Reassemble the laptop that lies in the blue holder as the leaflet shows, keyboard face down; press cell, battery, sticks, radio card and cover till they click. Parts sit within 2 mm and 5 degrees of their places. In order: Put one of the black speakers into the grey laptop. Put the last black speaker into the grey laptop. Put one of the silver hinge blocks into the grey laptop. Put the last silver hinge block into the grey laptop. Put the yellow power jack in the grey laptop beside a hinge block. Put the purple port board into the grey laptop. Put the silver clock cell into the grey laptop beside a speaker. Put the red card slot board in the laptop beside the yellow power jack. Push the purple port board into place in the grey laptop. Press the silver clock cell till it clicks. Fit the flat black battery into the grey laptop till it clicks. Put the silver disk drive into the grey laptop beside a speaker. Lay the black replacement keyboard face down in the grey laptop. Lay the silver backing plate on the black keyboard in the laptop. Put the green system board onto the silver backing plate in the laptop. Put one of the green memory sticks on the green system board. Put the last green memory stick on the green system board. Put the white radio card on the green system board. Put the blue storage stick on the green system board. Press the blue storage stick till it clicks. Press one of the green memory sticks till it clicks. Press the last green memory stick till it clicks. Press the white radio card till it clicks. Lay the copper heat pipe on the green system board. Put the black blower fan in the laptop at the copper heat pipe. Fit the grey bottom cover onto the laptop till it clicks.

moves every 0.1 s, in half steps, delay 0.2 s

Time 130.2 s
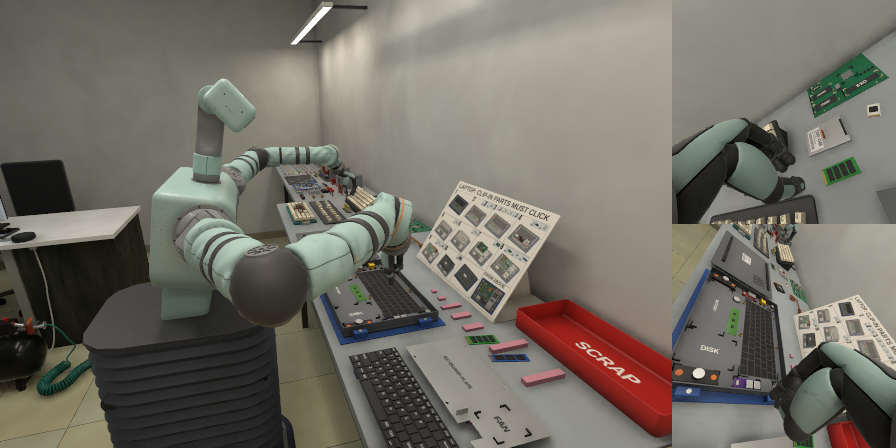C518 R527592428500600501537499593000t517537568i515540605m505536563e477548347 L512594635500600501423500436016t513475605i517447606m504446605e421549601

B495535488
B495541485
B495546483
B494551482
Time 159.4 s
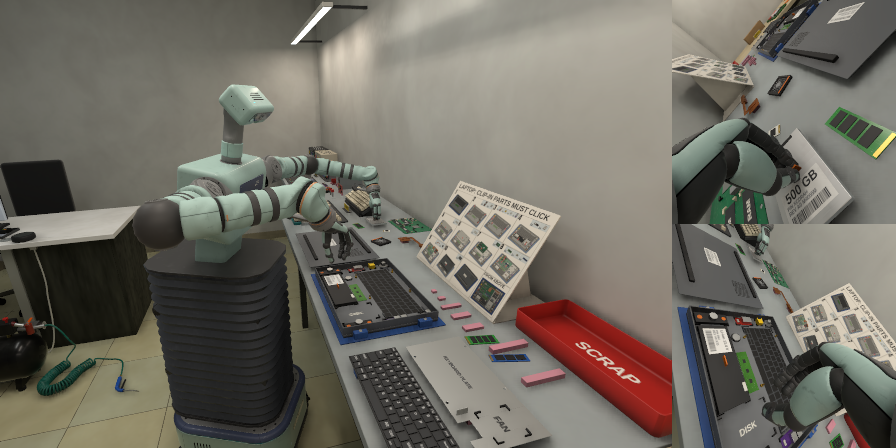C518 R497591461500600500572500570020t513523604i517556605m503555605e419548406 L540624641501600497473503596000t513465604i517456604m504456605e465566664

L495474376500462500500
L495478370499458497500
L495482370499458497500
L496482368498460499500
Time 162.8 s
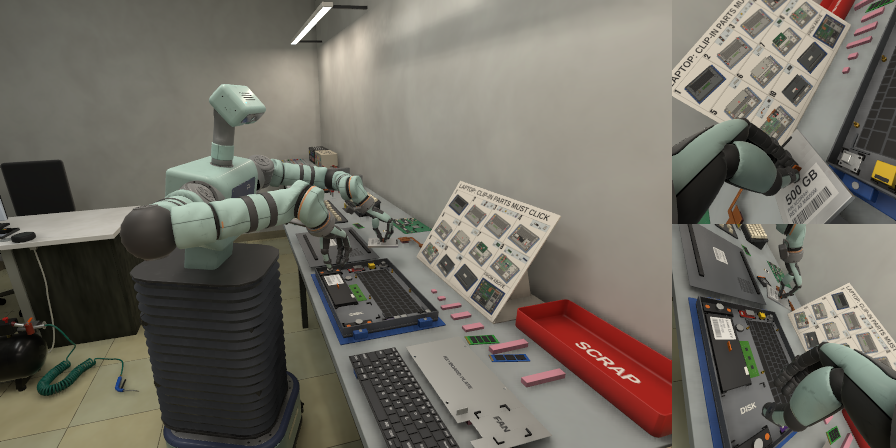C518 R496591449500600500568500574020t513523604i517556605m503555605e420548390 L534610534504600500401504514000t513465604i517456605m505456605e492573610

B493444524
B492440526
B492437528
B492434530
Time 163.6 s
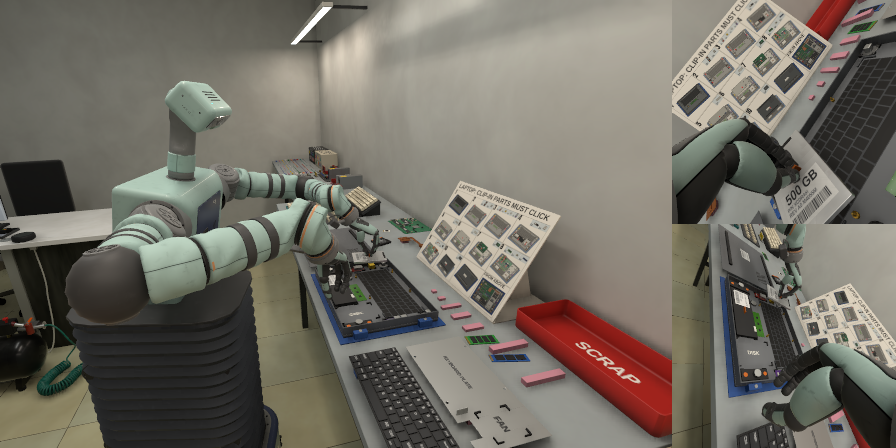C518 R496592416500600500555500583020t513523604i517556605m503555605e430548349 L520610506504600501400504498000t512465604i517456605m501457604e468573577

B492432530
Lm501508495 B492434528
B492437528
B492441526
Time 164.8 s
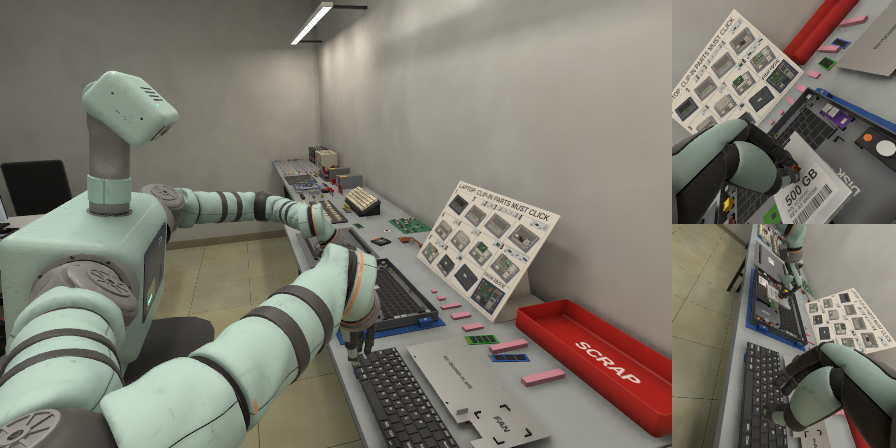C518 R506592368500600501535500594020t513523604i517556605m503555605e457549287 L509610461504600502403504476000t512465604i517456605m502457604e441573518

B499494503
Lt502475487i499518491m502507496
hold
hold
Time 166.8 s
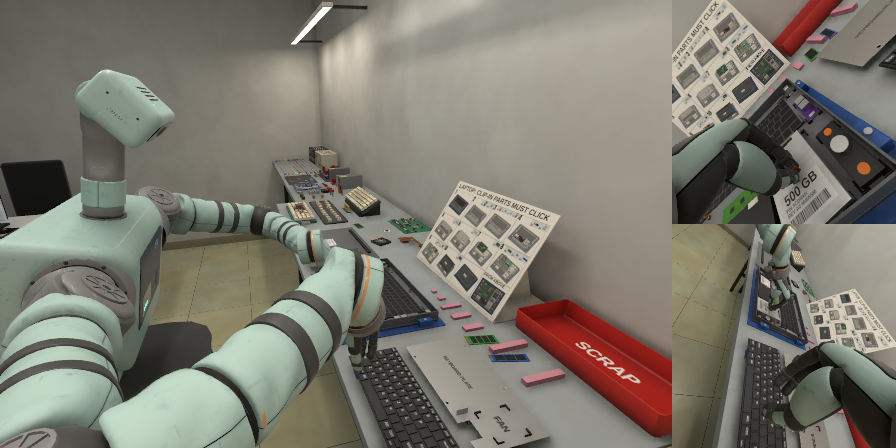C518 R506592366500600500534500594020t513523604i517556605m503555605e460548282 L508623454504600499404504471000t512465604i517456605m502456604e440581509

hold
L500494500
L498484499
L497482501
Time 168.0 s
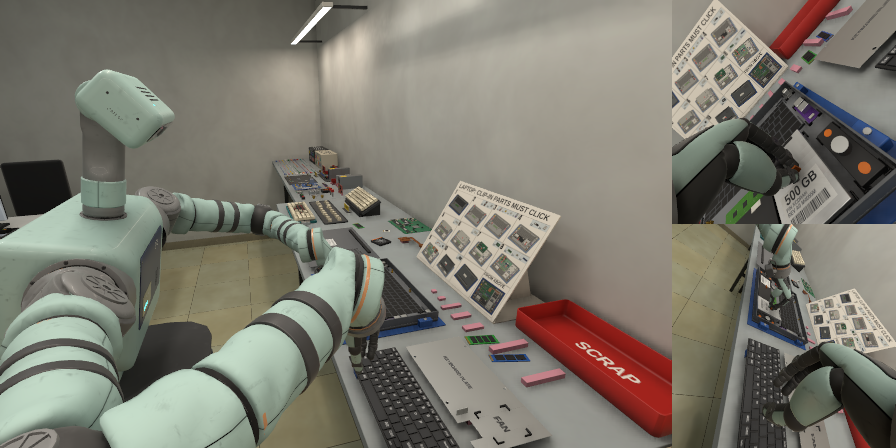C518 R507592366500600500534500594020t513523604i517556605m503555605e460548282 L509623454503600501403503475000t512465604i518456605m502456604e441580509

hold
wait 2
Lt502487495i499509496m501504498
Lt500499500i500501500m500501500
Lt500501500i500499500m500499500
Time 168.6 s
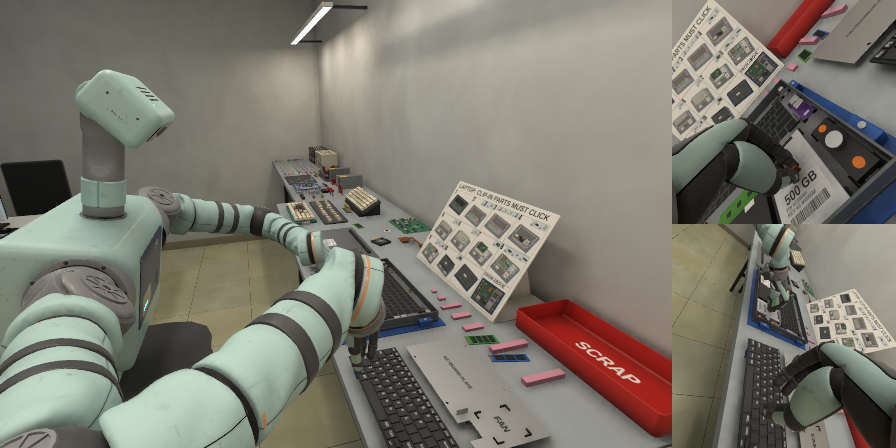C518 R507592366500600500534500594020t513523604i517556605m503555605e460548282 L508625454503600501403503476000t512465604i518456605m502456604e440582509

Lt500501500i500499500m500498500
Lt500502499i500498499m500498499
Lt500502500i500498500m500497500
Lt501508500i500492500m500494500
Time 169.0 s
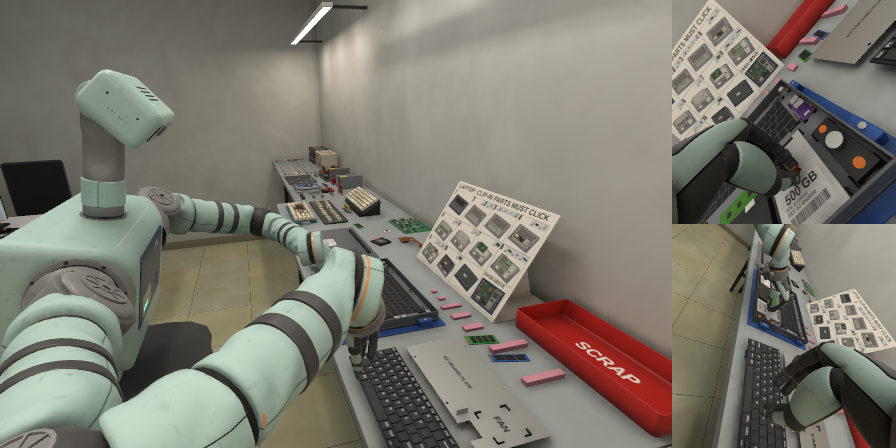C518 R506592366500600500534500594020t513523604i517556605m503555605e460548282 L508624454503600501403503476000t512467604i517454605m502454605e440582509

Lt501507501i500494501m500494501
Lm501496500
Lt501504500m501498500
R497500501498494499500 L497490501i500499500m501499500
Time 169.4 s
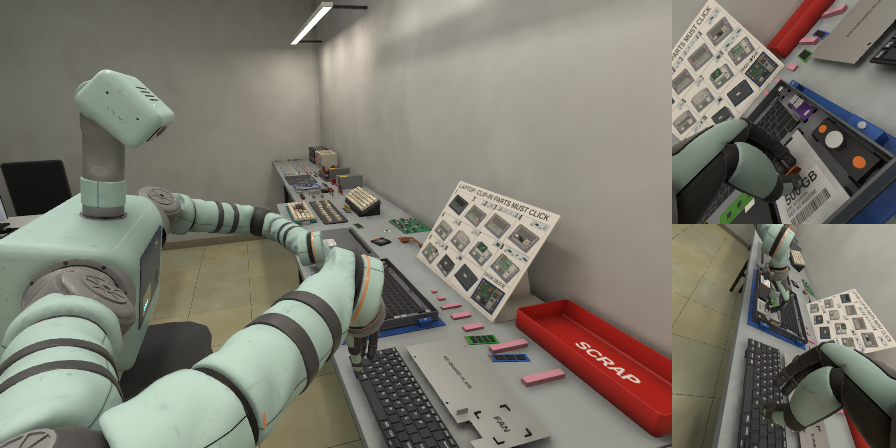C518 R506592366500600500534500594020t513523604i517556605m503555605e460548282 L508624454503600501403503476011t512472604i517448605m502448605e440582509

R498504506494486498500 L499474502t500503500
R499508508490476498500 L491460507500506500500t500501501
R498512510486464497500 L478452519499516502500t500499501
R499516515484454496500 L461450536499530502500t500499500
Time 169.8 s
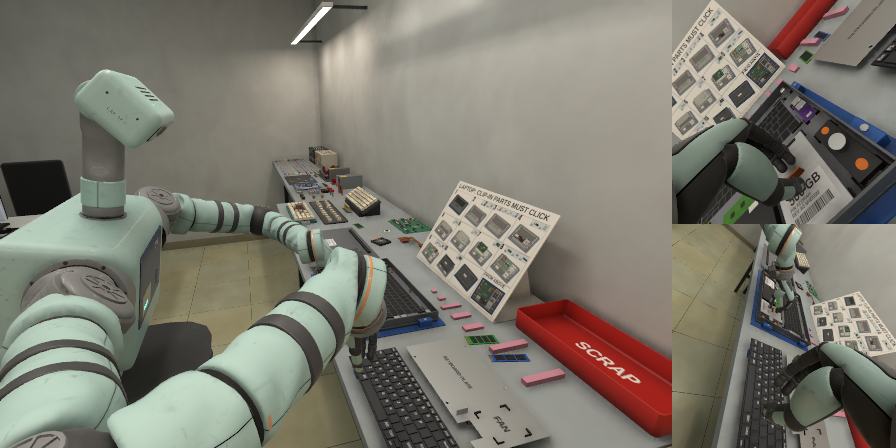C518 R507593366501600497526502596020t513523604i517556605m503555605e463551284 L508621454503600501403503477017t513476604i517446605m504447605e440579511

R498518516482450497500 L444448554499542502500
R496518516480448497500 L434446563501550503500
R497518514481448495500 L430446566501554503500
R499520515481448495500 L430448566500554504500
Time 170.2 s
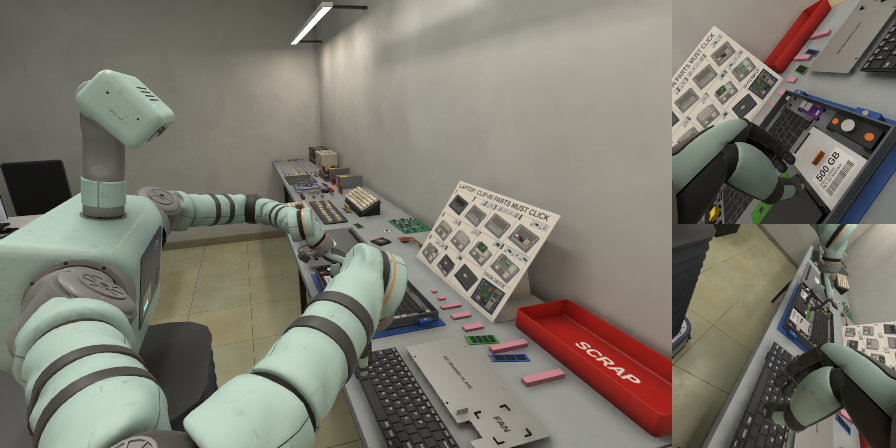C518 R507597369506599486491515599020t513523604i517556605m503555605e472558291 L499610463502600500400502502016t513475605i517446606m504446605e425570525

R500522513481448495500 L431448564500554504500
R498522512481448495500 L435448559499550502500
R498520512483448494500 L444452554499544502500
R498520512485448490500 L454462543501536503500
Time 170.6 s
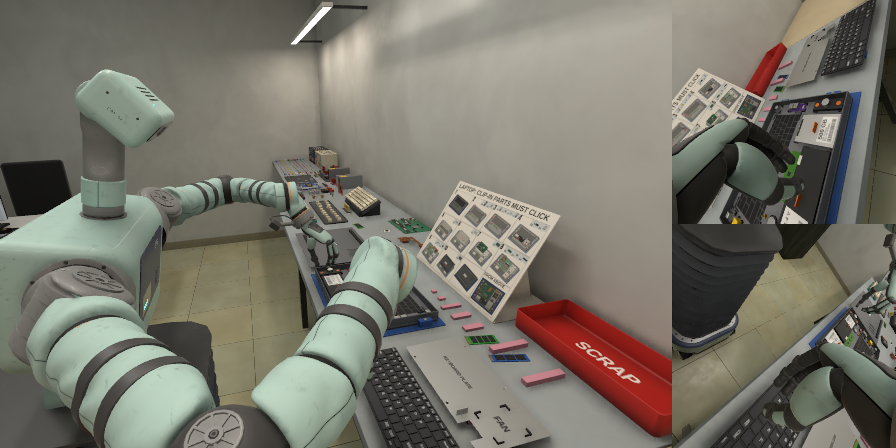C518 R507602371515596477458527587020t513523604i517556605m503555605e479561299 L485601476501600500407500537016t513475604i517446606m504446605e407560533

R498522510489448485500 L467472530499526502500
R496522509491448484500 L480482518499516502500
R497520507494448483500 L491492507
R497522507494448481500 L496496500
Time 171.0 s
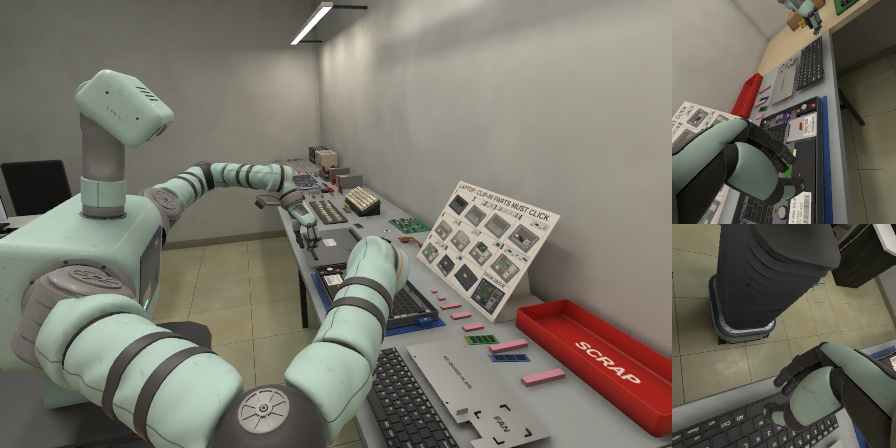C518 R508607374533591476431541560020t513523604i517556605m503555605e484564306 L475592485500600500421500561016t513475604i517446606m504446605e393550534

R497522507494448481500
R497520507494448481500
R498522506494448481500
R498520506494450483500
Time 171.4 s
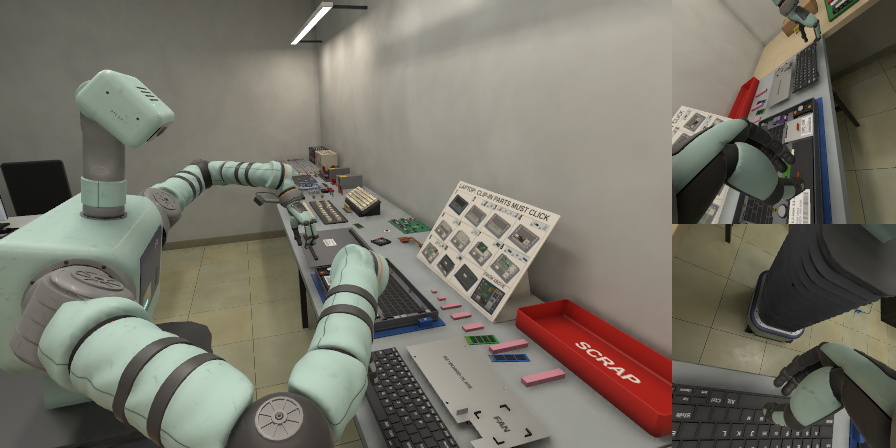C518 R508613377555583492419555522020t513523604i517556605m503555605e485570309 L474592486500600500423500563016t513475604i517446606m504446605e392550534

R498518506496454483500
R499516504497464486500
R499510502497474490500e493526502
R499504502498484495500
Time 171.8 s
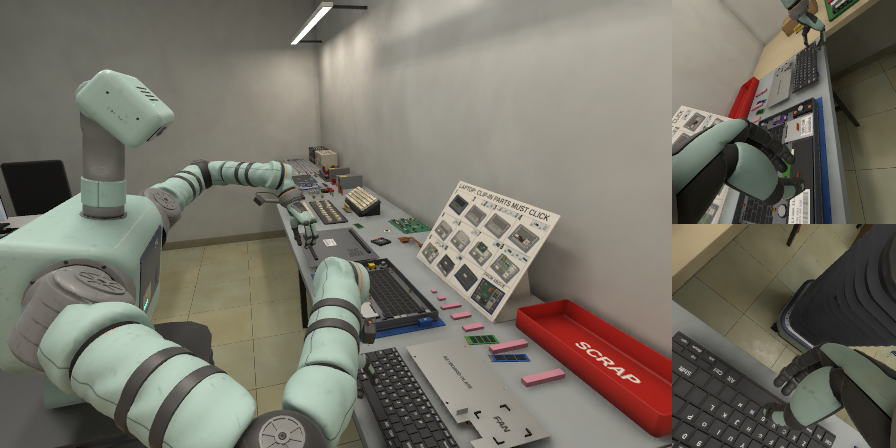C518 R509618379565575511425566490020t513523604i517556605m503555605e483576309 L474592486500600500423500563016t513475604i517446606m504446605e392550534

hold
hold
hold
R497516497
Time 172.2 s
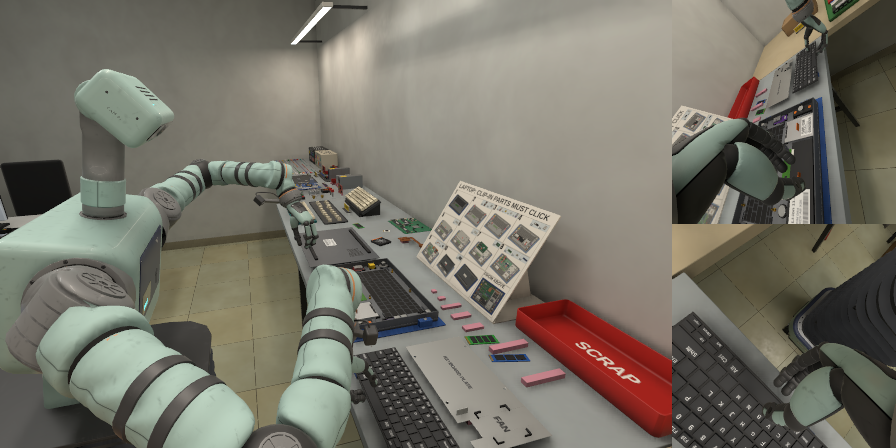C518 R509619379566573516429568482020t513523604i517556605m503555605e483578309 L474592486500600500423500563016t513475604i517446606m504446605e392550534

R497532497503500499500
R507534498
R516526502
R520514503
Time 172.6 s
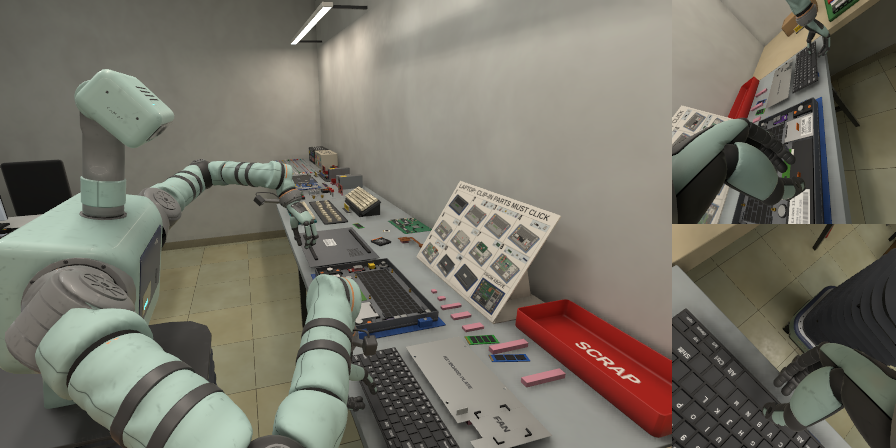C518 R509624379566573517429568482020t513523604i517556605m503555605e481581309 L474592486500600500423500563016t513475604i517446606m504446605e392550534

R520502503
R513498500
R504498500m501502500
Rm501502501
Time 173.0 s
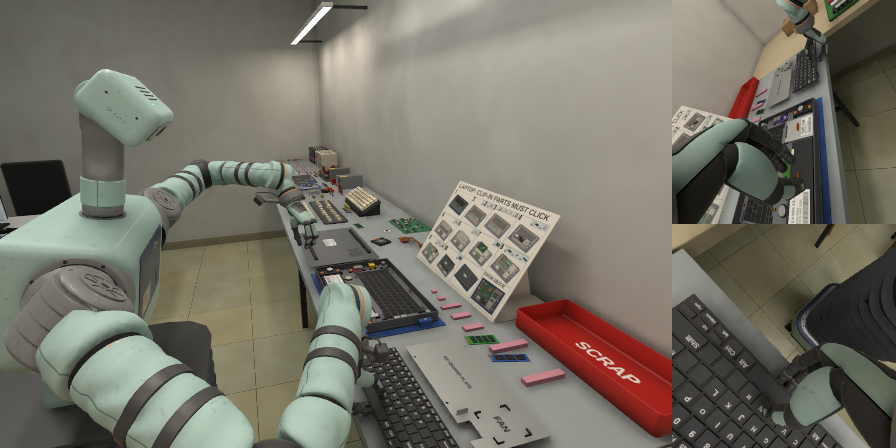C518 R513627380566573517429568482019t513523604i517556605m503554605e481584311 L474592486500600500423500563016t513475604i517446606m504446605e392550534

Rm501503501
hold
Re511470498
Rm500503501e521432495
Re522418500
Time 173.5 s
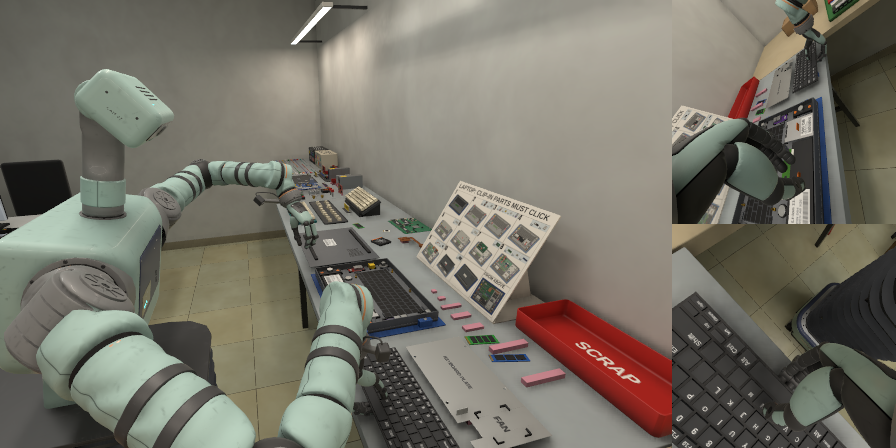C518 R514627380566573517429568483019t513523604i517556605m504554605e482582310 L474592486500600500423500563016t513475604i517446606m504446605e392550534

Re519418505
Rm500504501e517420511
Re514424518
R500498500e512426519
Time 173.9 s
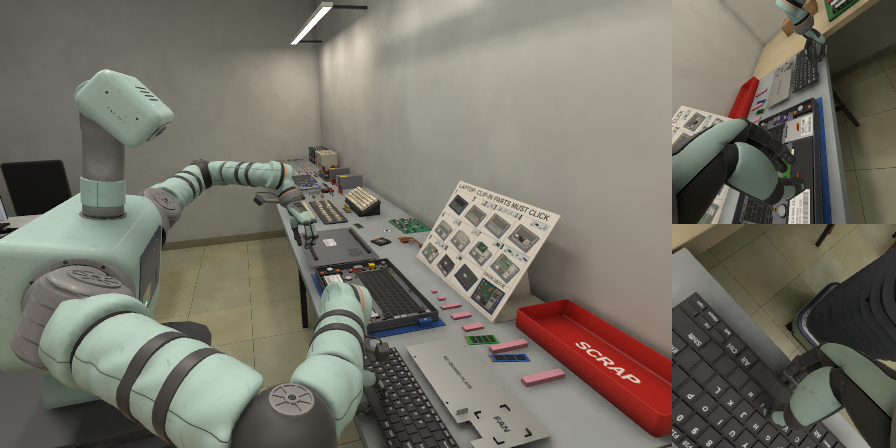C518 R514627380566573517429569483019t513523604i517556605m504554605e486563311 L474592486500600500423500563016t513475604i517446606m504446605e392550534

Re511428528
R499500497m499504501e509428533
Rm499505502e506430536
Re503432542
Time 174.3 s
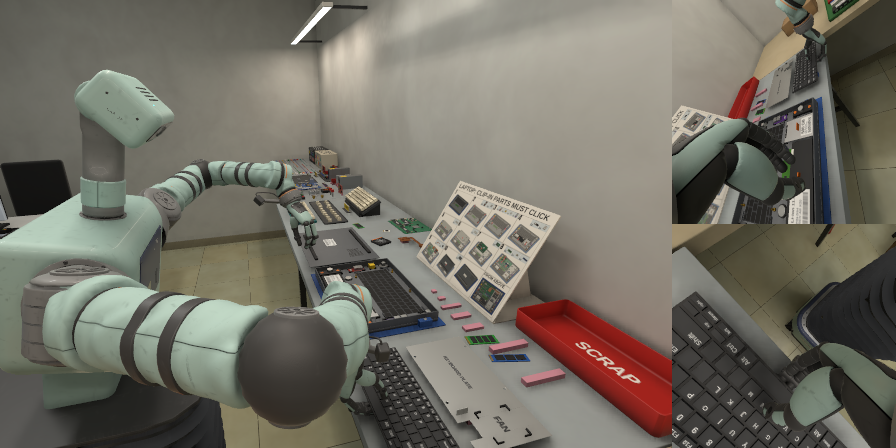C518 R514627380566573517429569483019t513523604i517556605m504555605e488551314 L474592486500600500423500563016t513475604i517446606m504446605e392550534

Re503442544
hold
hold
hold
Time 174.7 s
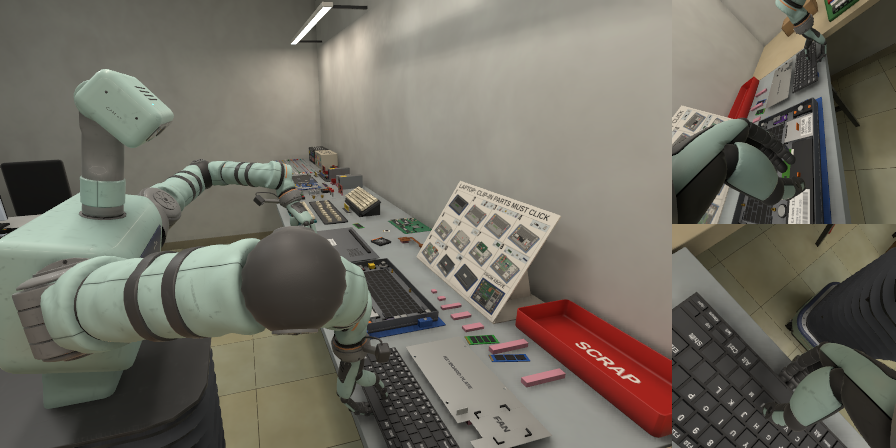C518 R514627380566573517429569483019t513523604i517556605m503555606e489535323 L474592486500600500423500563016t513475604i517446606m504446605e392550534

hold
Rm500501500 Lt500501500i500499500m500498500
R498500499t500504500i500496500m500495500 Lt500504500i500496500m500496500
hold
Ri500496500m500494499
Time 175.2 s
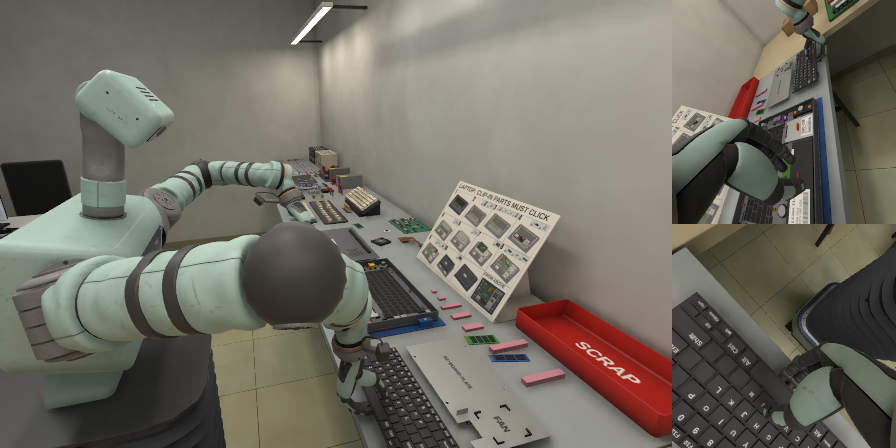C518 R514627380566573517429568483018t513524604i517555605m503554606e489535323 L474592486500600500423500563019t513477604i518445605m504445605e392550534

Rt500503500i500495500m500494499 Lt500501500
Rt500503500i500499500m500495500
Rt500501500i500498500m500499500
Rt502522491i500486494m501494496
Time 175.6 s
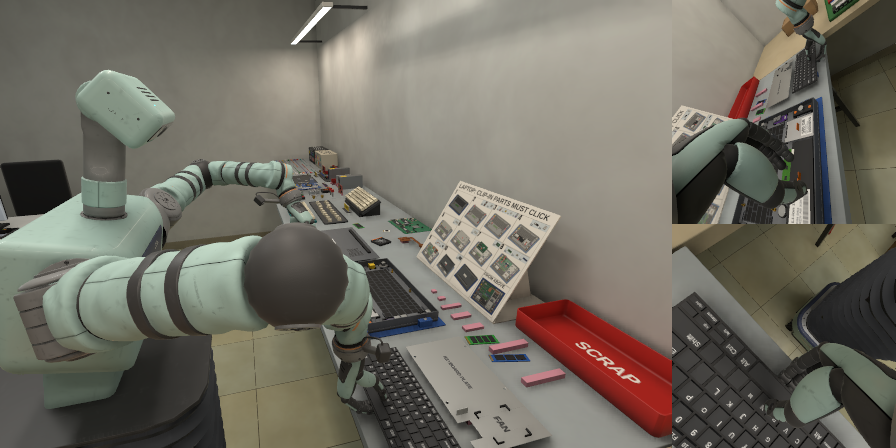C518 R514627380566573517429568483010t513527604i517551605m503548605e489535323 L474592486500600500423500563024t513479604i518442606m504443605e392550534

Rt505537477i499475486m501488492
Rt507543468i498471481m501484490
Rt507541469i498474484
Rt507541470i498474485m501484491
Ri498474484
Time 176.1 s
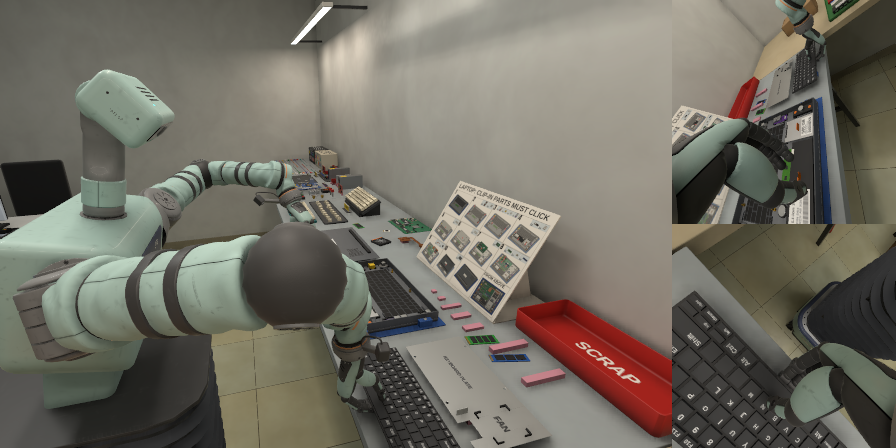C518 R514626380567572517430569483003t513531603i518546603m504547604e489535323 L474592486500600500423500563024t513479604i518442606m504443605e392550534

Rt508539471i498473483m502483490
hold
R497496497498500499500 L508490490497496503500
R497490497501500492500 L520482480492488510500
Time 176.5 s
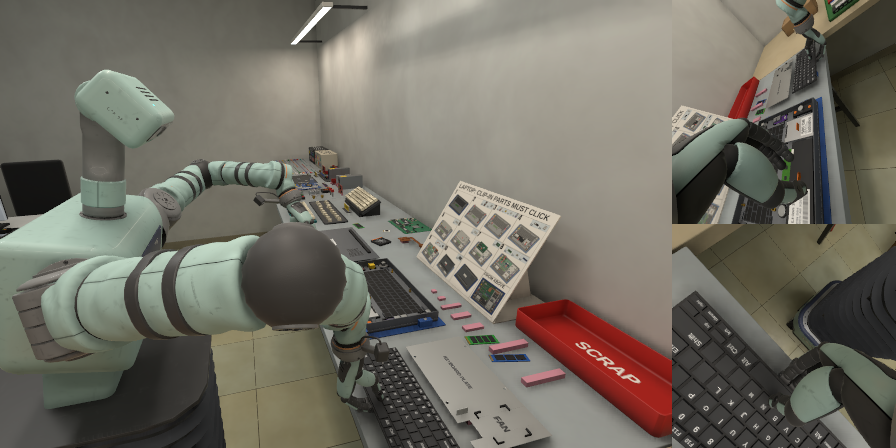C518 R514626380567572518430570483001t513533602i518547604m503546605e489535323 L474592486500600500423500563024t513479604i518442606m504443605e392550534

R497486497502500488500 L535470468487478517500
R497482497503500486500 L548460456481470521500
R495480496504500484500t507536473i498473483 L556452446474464522500
R494480498504500484500e494492498 L560448443471460521500
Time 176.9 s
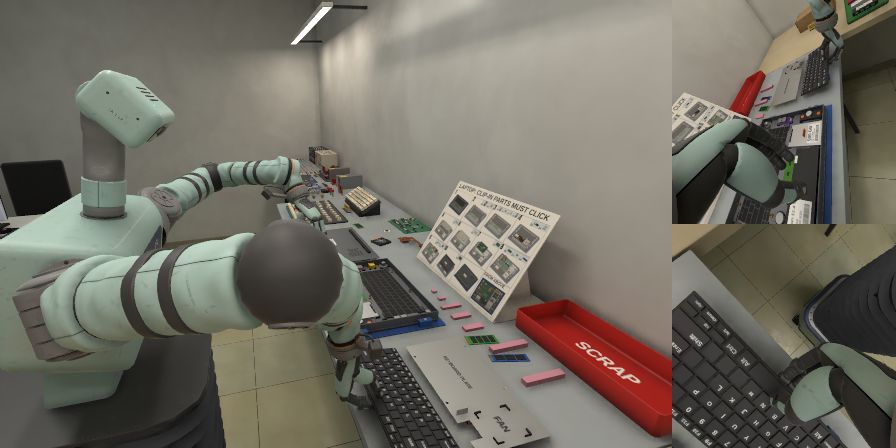C518 R514623380574565519437576484000t513535602i518546604m503546604e487533321 L482586480489599489414496551024t513479604i518442606m504443605e405553533

R496480499504500484500e495488496 L562448442467458520500
R496478500504500482500 L562448442464458516500
R496480499504500482500 L562448444463460514500
R496478499504500482500 L562448444463460514500
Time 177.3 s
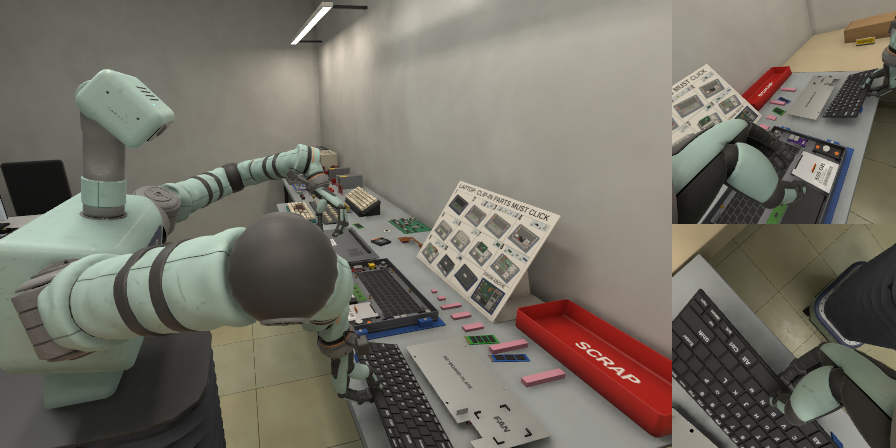C518 R514619380581554521447584487000t514535602i518546604m503545604e486531320 L496575466481590461403490524024t513479604i518442606m504443605e421552527

R504468501506500479500 L560450443463458514500
R514454503508500473500 L558450443463458514500
R525438507509500469500 L559448441461458513500
R534426511510502467500 L560450442461458513500
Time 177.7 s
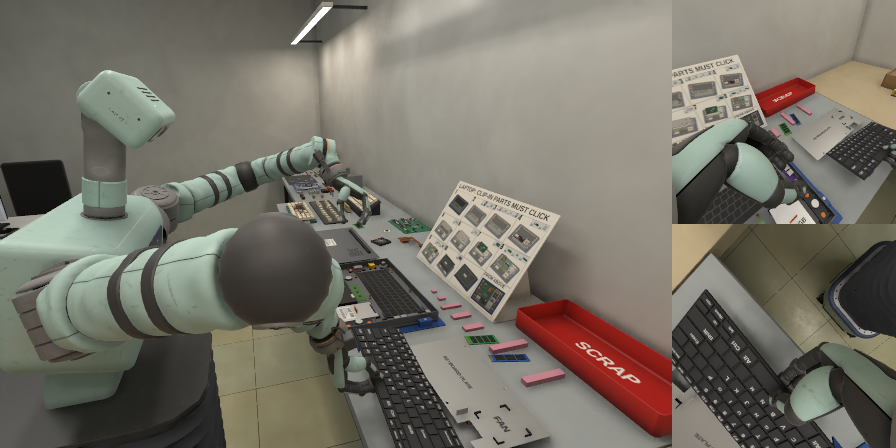C518 R515613380588542522459591490000t514534602i518546604m503544604e485531318 L509565455486575435402482501024t513479604i518442606m504443605e430550523

R531428525523508479500 L556452446463460512500
R521440542539514493500 L548458452468464511500
R507454550547518505500 L537466463476472508500
R498466551552518515500 L527476474481480506500
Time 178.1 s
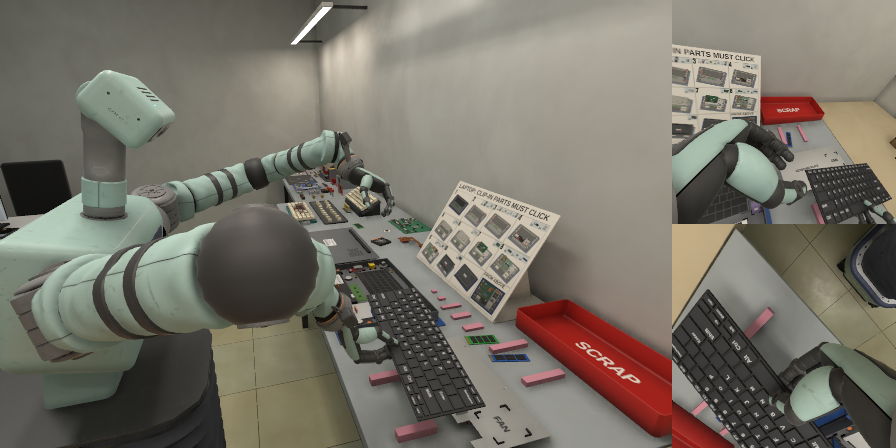C518 R523597386595521522476597511000t514534602i518546604m503544603e482528315 L524553440503551414409467476024t513479604i518442606m504443605e441546513

R496472552552516520500 L512484485489488502500
R496474552551516519500 L501492496
R494476551551518519500
R494476551552518520500 L497498501
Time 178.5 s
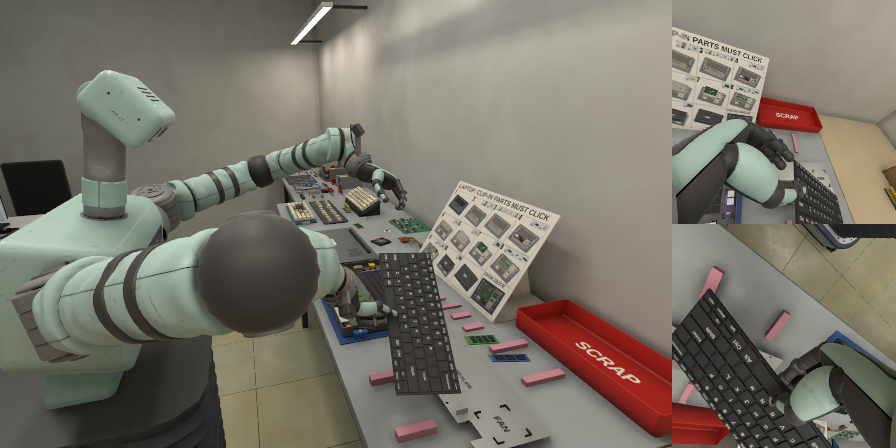C518 R523591398595526517468581550000t514534602i518546604m503544603e483530314 L528549436511544411412462471024t513479604i518442606m504443605e444544510

R496474552552518520500
R494476549552516520500
R494476549552516520500e514532509
R496474550552518520500
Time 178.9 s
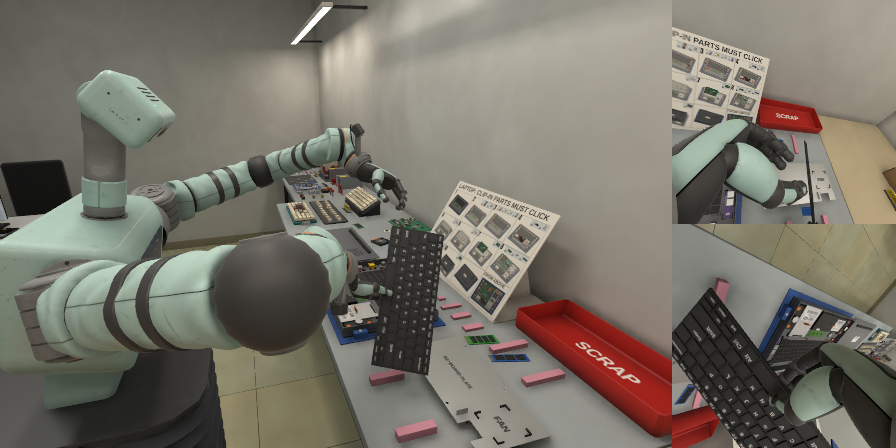C518 R522586408593534516467554578000t515534602i518546604m503544603e485533315 L528550437511544411412462471024t513479604i518442606m504443605e444544510

R494474551552518520500t504536474
R494476549551518517500
R496476545549516516500
R495478541545514517500
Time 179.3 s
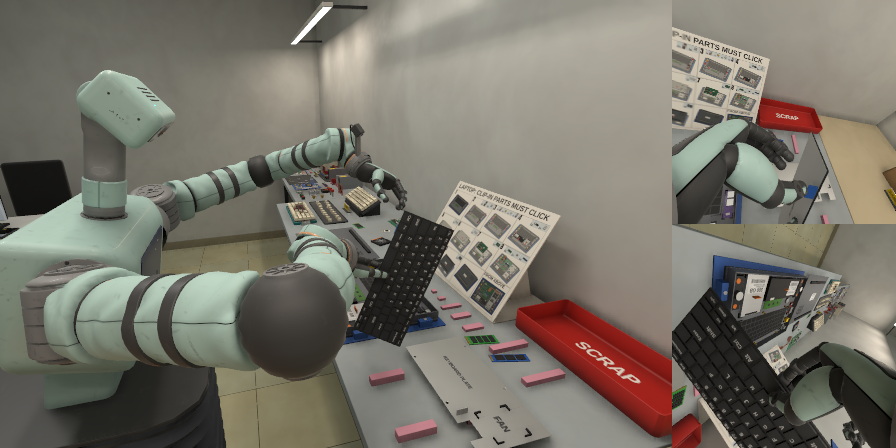C518 R521581420589542518476509597000t514534602i517545604m503544603e489545318 L528550437511544411412462471024t513479604i518442606m504443605e444544510

R494482532534512513500
R496488522525508507500
R497492514516504504500
hold
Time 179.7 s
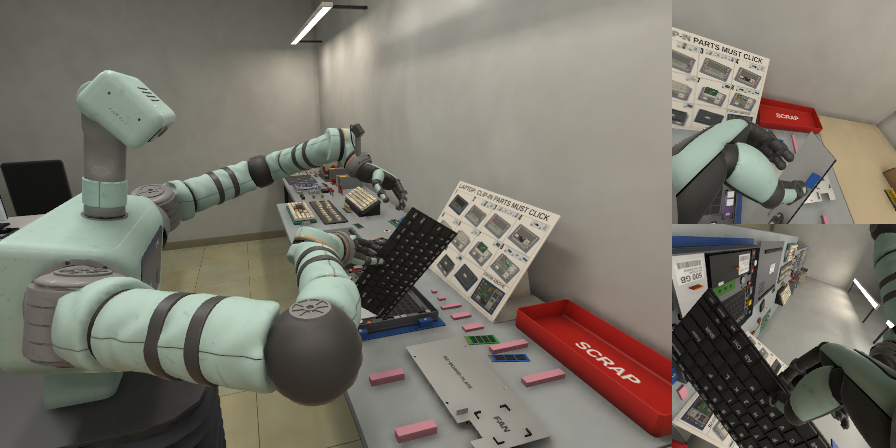C518 R521578427586546522485483597000t514534602i517545604m503544603e491553322 L528550437511544411412462471024t513479604i518442606m504443605e444544510

hold
hold
hold
hold
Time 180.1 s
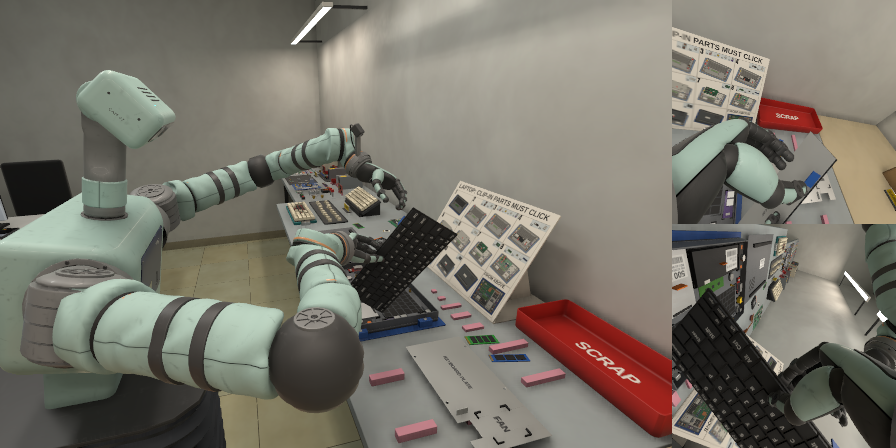C518 R521578429586546523486478597000t514534602i517545604m503544603e492556323 L528550437511544411412462471024t513479604i518442606m504443605e444544510

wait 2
L503510486494498504500
L507524475486498508500
L508526467486498508500
R498496499 L506522462492498505500
L502516467
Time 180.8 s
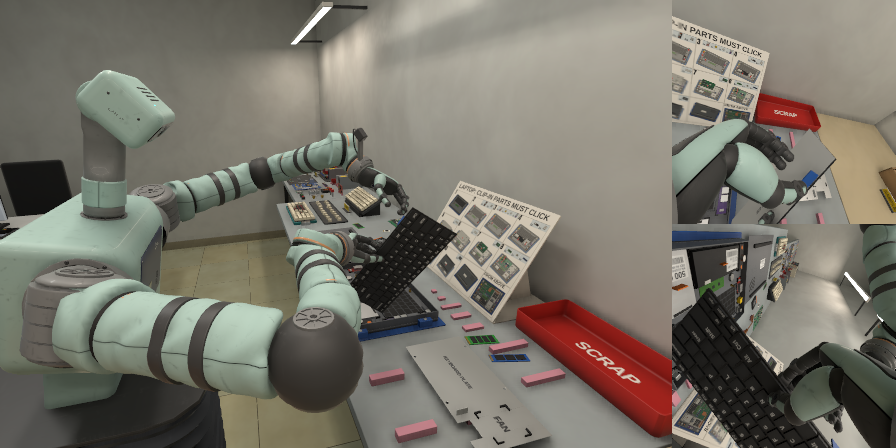C518 R520578429586546523486478597000t514534602i517545604m503544603e492556323 L529553433510539408414457472024t513479604i518442606m504443605e446547508

L499508474498500499500
L499502485
hold
hold
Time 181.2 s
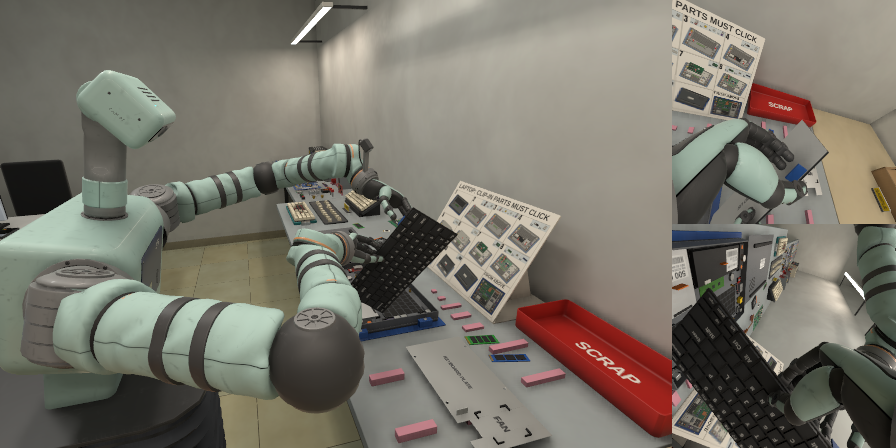C518 R521578428586546523486478597000t514534602i517545604m503544603e492556323 L531557426510536407415455473024t513479604i518442606m504443605e449549505

L496496500
Lt500497500i500504500m500502500
Rt503536474 Lt500495500i500506500m500504500
Lt500495500i500506500m500504500
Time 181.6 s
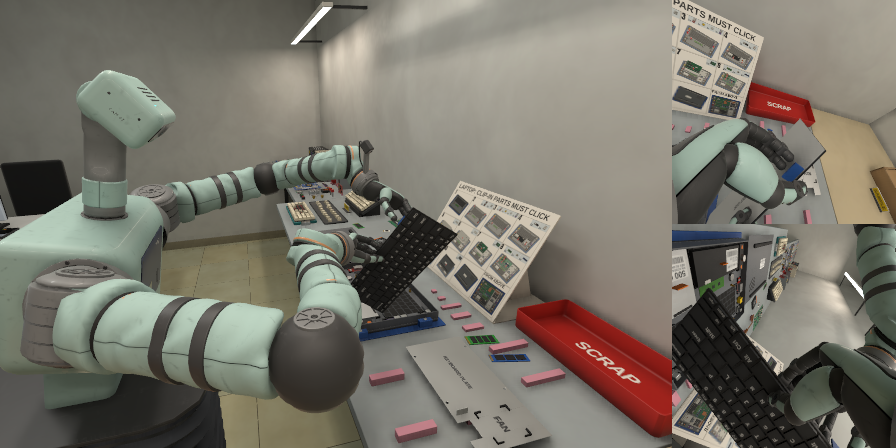C518 R521578429586546523486478597000t514534602i517545604m503544603e492556323 L531557426510536407415455473023t513479604i518443606m504443605e449549505

Lt500496500i500506500m500504500
Lt500496500i500506500m500504500
Lt500496500i500506500m500504500
Lt500496500i500507500m500504500
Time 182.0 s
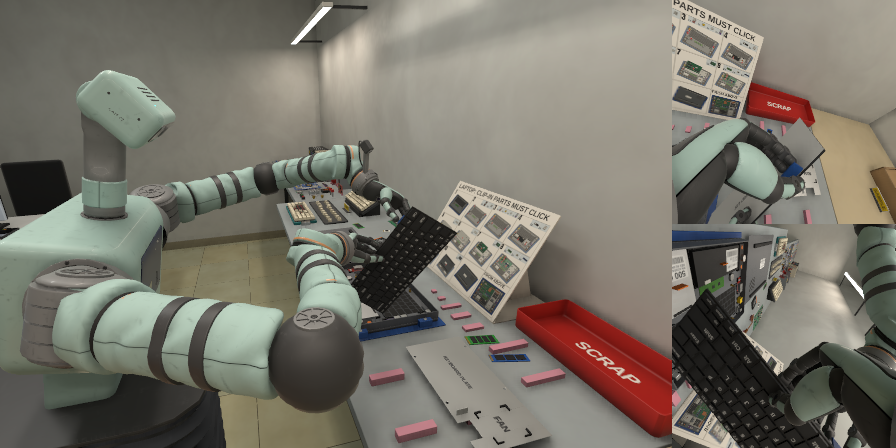C518 R521578428586546523486478597000t514534602i517545604m503544603e492556323 L531557426510536407415455473013t513474604i518450606m504447605e449549505

Lt500496500i500506499m500504500
Lt500495500i500504499m500505500
Lt500498500m500505500
Lt500501500i500501500m500505500
